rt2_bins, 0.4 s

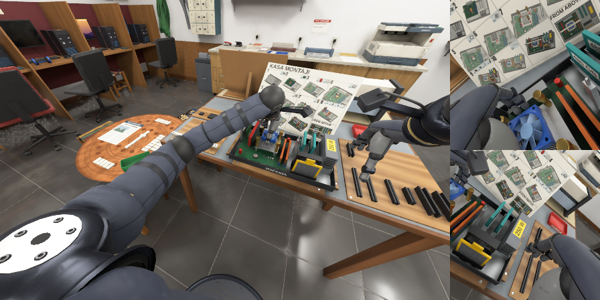R 499 -151 996, 0 0 -100, 100 0 0, 96, tips 15 -12 123, 21 106 124, 4 106 125, -13 107 122, -28 104 102. L 656 86 885, 0 0 -100, -100 -3 0, 70, tips 15 -4 125, 24 -89 126, 6 -89 125, -10 -40 66, -21 -39 59. Base. Camera 125 36 1263, 66 32 -68, 44 -90 0

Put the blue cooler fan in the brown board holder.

0 128 128 128 128 128 128 0 128 128 128 128 128 128 128 128 128 128 128 128 128 128 128 128 128 127 128 128 128 84 128 126 128 128 130 128 128 131 128 128 128 128 128 128 128 128 128 128
